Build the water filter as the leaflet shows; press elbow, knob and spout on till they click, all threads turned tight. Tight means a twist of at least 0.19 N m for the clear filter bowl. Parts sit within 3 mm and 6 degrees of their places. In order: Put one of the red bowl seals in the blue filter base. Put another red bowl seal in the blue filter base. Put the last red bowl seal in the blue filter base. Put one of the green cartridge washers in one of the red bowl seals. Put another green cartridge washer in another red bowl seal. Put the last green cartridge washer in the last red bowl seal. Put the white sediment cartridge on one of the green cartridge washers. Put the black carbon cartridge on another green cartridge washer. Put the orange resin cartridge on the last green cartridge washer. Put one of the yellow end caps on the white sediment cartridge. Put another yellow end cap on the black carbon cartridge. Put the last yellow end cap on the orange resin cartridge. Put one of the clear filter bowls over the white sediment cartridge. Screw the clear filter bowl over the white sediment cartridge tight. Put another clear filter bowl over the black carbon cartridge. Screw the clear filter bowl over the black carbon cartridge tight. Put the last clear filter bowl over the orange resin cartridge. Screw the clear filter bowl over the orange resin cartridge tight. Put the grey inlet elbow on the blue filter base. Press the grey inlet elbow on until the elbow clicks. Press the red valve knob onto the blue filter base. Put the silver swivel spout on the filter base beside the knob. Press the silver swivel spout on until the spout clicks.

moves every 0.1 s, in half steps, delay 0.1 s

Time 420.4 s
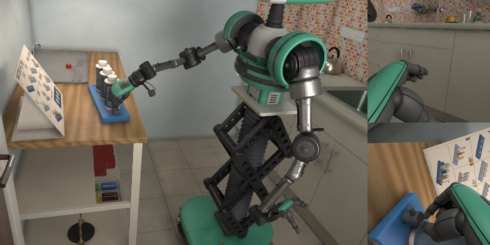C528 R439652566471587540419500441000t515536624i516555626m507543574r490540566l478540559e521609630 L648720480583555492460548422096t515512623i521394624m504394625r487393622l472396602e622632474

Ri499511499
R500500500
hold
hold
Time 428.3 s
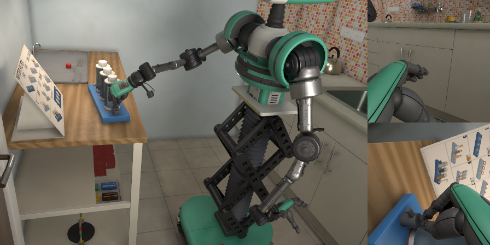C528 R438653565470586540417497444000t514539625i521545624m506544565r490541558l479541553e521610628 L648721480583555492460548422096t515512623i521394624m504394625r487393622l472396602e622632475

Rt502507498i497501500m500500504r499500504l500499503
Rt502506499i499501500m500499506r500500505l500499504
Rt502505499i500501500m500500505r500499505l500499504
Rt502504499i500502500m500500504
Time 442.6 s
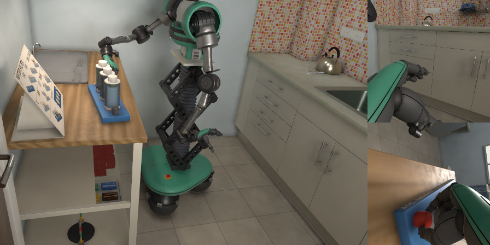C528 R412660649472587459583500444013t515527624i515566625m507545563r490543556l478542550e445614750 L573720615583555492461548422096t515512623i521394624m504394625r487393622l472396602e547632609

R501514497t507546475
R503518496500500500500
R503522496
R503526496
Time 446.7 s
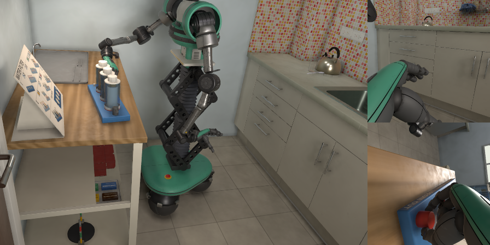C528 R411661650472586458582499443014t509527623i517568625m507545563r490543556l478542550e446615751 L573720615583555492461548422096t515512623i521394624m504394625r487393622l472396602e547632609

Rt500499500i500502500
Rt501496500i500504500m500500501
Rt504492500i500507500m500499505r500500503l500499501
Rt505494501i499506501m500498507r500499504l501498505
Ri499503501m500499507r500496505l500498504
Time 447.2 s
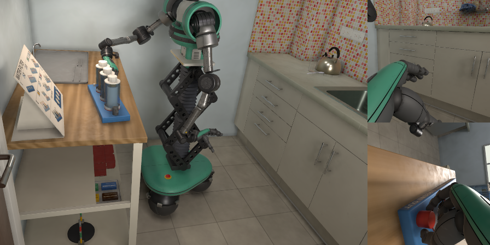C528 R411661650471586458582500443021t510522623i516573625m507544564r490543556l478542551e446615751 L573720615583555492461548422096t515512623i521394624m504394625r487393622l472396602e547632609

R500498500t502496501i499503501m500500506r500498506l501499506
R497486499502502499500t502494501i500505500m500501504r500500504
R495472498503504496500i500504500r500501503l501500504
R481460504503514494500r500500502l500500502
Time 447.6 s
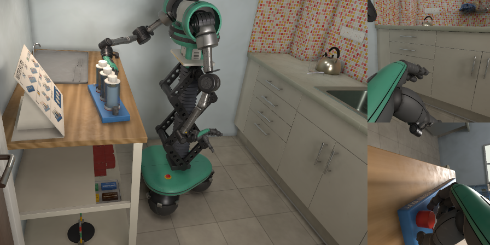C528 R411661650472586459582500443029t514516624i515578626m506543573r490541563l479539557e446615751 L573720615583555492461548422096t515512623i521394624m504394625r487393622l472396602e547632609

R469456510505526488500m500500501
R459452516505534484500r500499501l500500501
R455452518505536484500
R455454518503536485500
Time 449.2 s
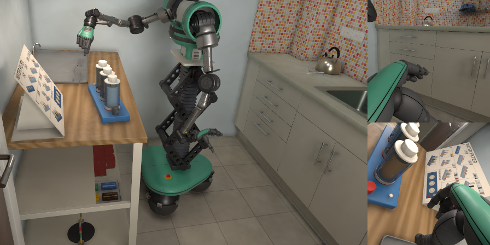C528 R380626663486598489507490401034t515513625i515581626m506544574r490540566l479539560e435599753 L573720615583555492461548422096t515512623i521394624m504394625r487393622l472396602e547632609

R455454518505536484500
R455456518503536485500
R455456518504534486500e482460489
R454454519506534485500
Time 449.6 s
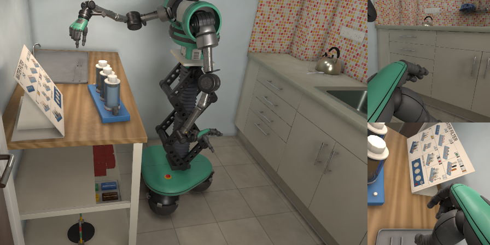C528 R371616668496600494478493403034t515513625i515581626m506544574r490540566l479539560e432593751 L573720615583555492461548422096t515512623i521394624m504394625r487393622l472396602e547632609

R454454519506534485500
R463462516504530486500
R472472511501524490500
R483484507502514495500
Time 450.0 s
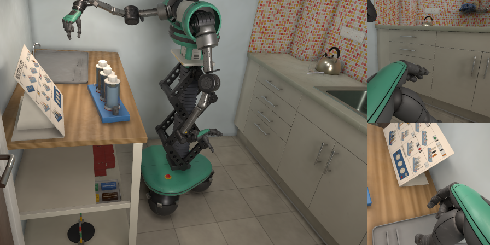C528 R363608671504600497458499409034t515513625i515581626m506544574r490540566l479539560e429585747 L573720615583555492461548422096t515512623i521394624m504394625r487393622l472396602e547632609

hold
hold
hold
hold
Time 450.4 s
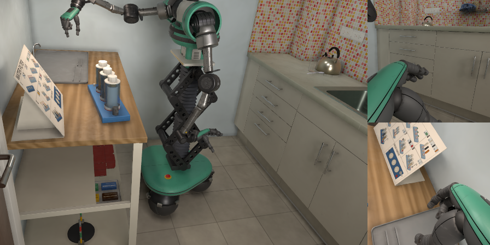C528 R360606673507600497450501413034t515513625i515581626m506544574r490540566l479539560e428583746 L573720615583555492461548422096t515512623i521394624m504394625r487393622l472396602e547632609

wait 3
R500502500 L500502500
R499510498e500514496 L500508500e500508500
R499522498e499530494 L501518502e502520499
R500534500e499548494 L501530502e503532498
R500542500e497558495 L500540500e500542500
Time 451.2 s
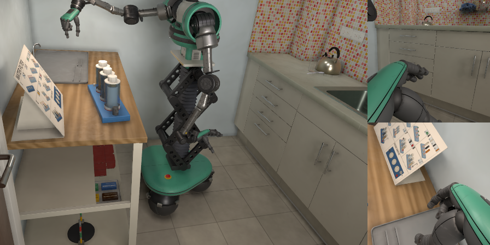C528 R360608672508600497450501413034t515513625i515581626m506544574r490540566l479539560e428585745 L573722615583555492461548422096t515512623i521394624m504394625r487393622l472396602e547633609

R500552500e495564496 L502550499e490550503
R500556500e496564497 L502554499e487552505
R498550501e495558498 L501548502e491548500
R500544500e495554498 L498542501500500500500e496544497
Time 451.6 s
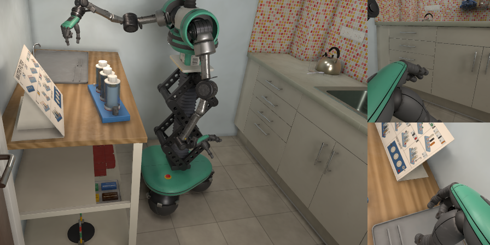C528 R360618672508600497450501413034t515513625i515581626m506544574r490540566l479539560e427598744 L573732615584554492461549422096t515512623i521394624m504394625r487393622l472396602e545642610

R500538500e493552499 L500538500e502540495
R500538500e493552499 L500538500e503540494
R498542501e491552500 L503542501e500542496
R500542500501500497500e491552500 L502542499e500542496
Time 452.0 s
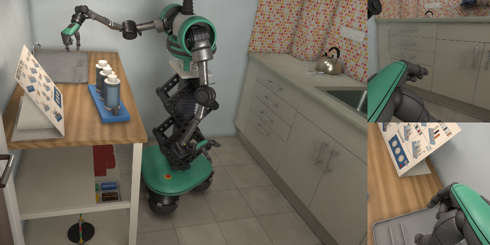C528 R360627672507600497450501413034t515513625i515581626m506544574r490540566l479539560e426609744 L573740616584554492461549422096t515512623i521394624m504394625r487393622l472396602e545651610

R500544500e491556500 L500544500e496544497
R500540500e491556500 L500540500e500542496
R500540500e491556500 L500540500e502542495
R498540501e489556501 L502540499e501542493
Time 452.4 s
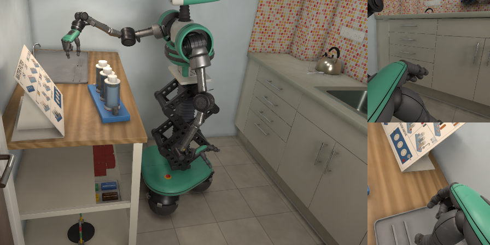C528 R360635672508600497450502413034t515513625i515581626m506544574r490540566l479539560e425620744 L574748616584554493461549422096t515512623i521394624m504394625r487393622l472396602e544659609

R500542500e490558503 L502542499e499544494
R500542500e490558503 L500542500e499544494
R500540500e489558501 L500540500e501542493
R500540500e489558501 L500540500e501542493
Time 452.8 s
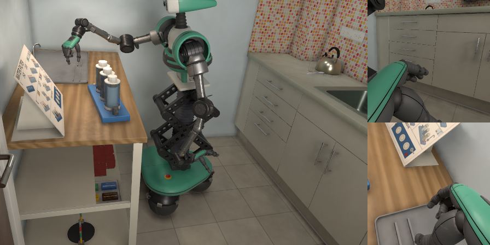C528 R360643672508600497450502413034t515513625i515581626m506544574r490540566l479539560e423631745 L574756615584554493461549422096t515512623i521394624m504394625r487393622l472396602e544668608

R500540500e489558501 L498542501e499542494
R501538502500500500500e489560501 L498542501e498544492
R501534502e487558501 L497540499e501542490
R502526499498500501500e484556500 L499532498e509536483
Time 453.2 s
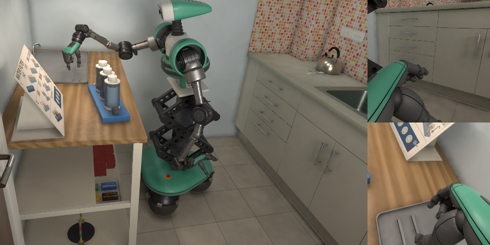C528 R360653672508600498450502413034t515513625i515581626m506544574r490540566l479539560e421643745 L573766616584554493461549422096t515512623i521394624m504394625r487393622l472396602e544676606

R502514499e487540498 L497522499e510524485
Re494520497 L497510499
R501494502501500502500 L499502498
R503498501
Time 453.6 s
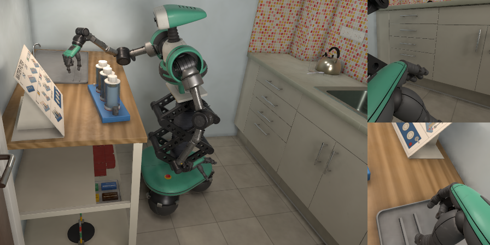C528 R360656672508600497450501413034t515513625i515581626m506544574r490540566l479539560e418651745 L573771615583555492461548422096t515512623i521394624m504394625r487393622l472396602e546681603

R503502501500500500500
R500506500
hold
R500490500499504498500
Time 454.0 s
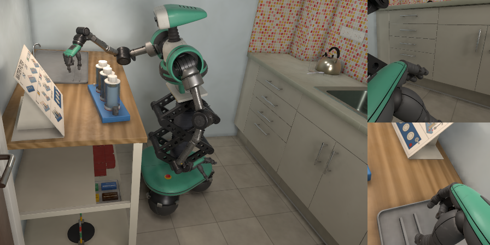C528 R360655673507600497450501413034t515513625i515581626m506544574r490540566l479539560e418651745 L573771615584554492461549422096t515512623i521394624m504394625r487393622l472396602e546681604

R500468500496510497500
R498436501492520498500
R499410503486528496500
R497394506484534495500
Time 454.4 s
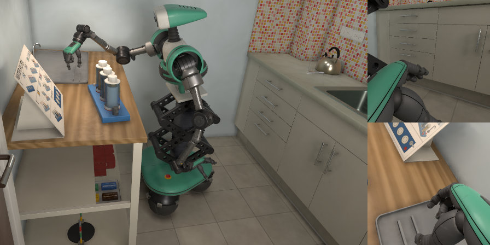C528 R360650672508599494444499417034t515513625i515581626m506544574r490540566l479539560e417649744 L573771615584554492461549422096t515512623i521394624m504394625r487393622l472396602e546681604

R492394507484536495500
R482406513484536495500
R470420517484536495500
R456436527484536493500
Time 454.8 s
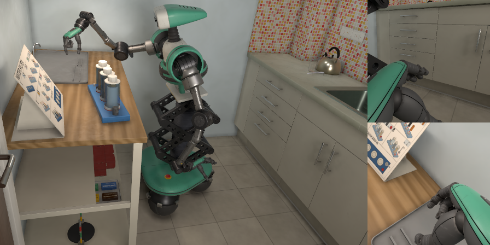C528 R358629673508598481426492433034t515513625i515581626m506544574r490540566l479539560e414642743 L573771615584554492461549422096t515512623i521394624m504394625r487393622l472396602e546681604

R441448533485536494500
R425464542484536495500
R412480547484536495500
R401494553484534495500
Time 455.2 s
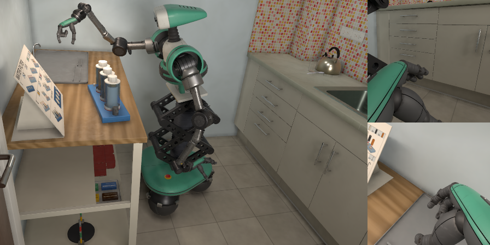C528 R347617679505595468411489455034t515513625i515581626m506544574r490540566l479539560e413635742 L573771615584554492461549422096t515512623i521394624m504394625r487393622l472396602e545681604

R398500555486534496500
R398506555486534496500
R401510553486536496500
R410524548485536497500
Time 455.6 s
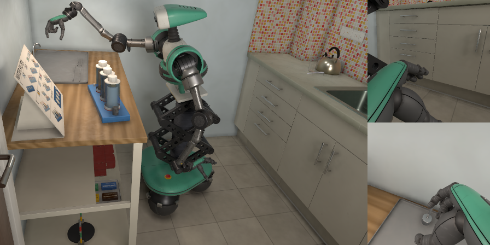C528 R330616689501591459404489475034t515513625i515581626m506544574r490540566l479539560e412628742 L573771615584554492461549422096t515512623i521394624m504394625r487393622l472396602e545681604

R426538540485538497500
R445556529485538497500
R463570521485538497500
R480584514485536497500
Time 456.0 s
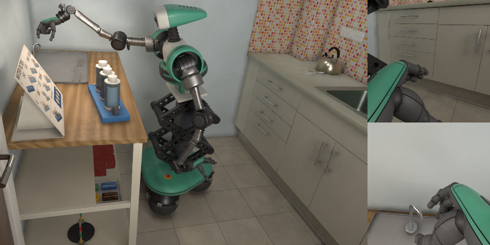C528 R312622698491585449400492504034t515513625i515581626m506544574r490540566l479539560e411626741 L573771615584554492461549422096t515512623i521394624m504394625r487393622l472396602e545681604

R492592507484536495500
R501598502484536495500
R503602501484536495500
R503594501486530496500e526564513
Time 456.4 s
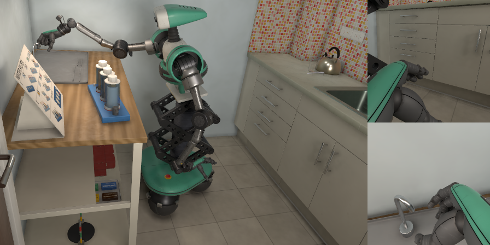C528 R309640700479580443405496530034t515513625i515581626m506544574r490540566l479539560e415642743 L573771615584554492461549422096t515512623i521394624m504394625r487393622l472396602e545681604

R503578501492518498500
R503550501
R502524499
hold
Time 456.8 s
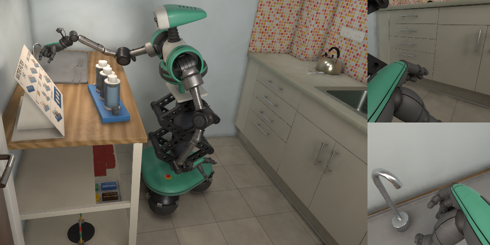C528 R309655700472576442410500543034t515513625i515581626m506544574r490540566l479539560e419652745 L573771615584554492461549422096t515512623i521394624m504394625r487393622l472396602e546681604

hold
hold
R491502480500504500500
R485508460502510499500
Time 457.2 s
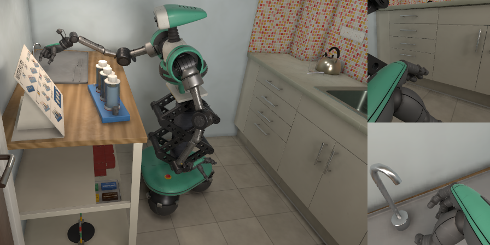C528 R309657699472577442410500543034t515513625i515581626m506544574r490540566l479539560e419652745 L573771615584554492461549422096t515512623i521394624m504394625r487393622l472396602e546681604

R478510446502512499500
R479512447502512499500
R479512450500512500500
R482520455503512501500t500503500i500497500
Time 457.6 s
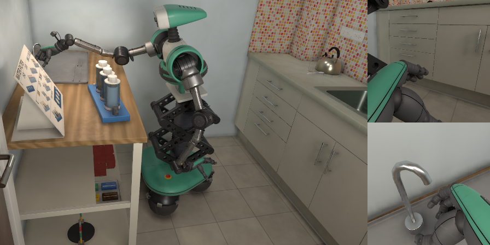C528 R304659690469577445413501550034t515513625i515581626m506544574r490540566l479539560e417648737 L573771615584554492461549422096t515512623i521394624m504394625r487393622l472396602e546681604

R488532470503510501500t500505500i500495500
R497542486i500495500
R499530498t500505500i500495500
R500512500t500505500i500494500
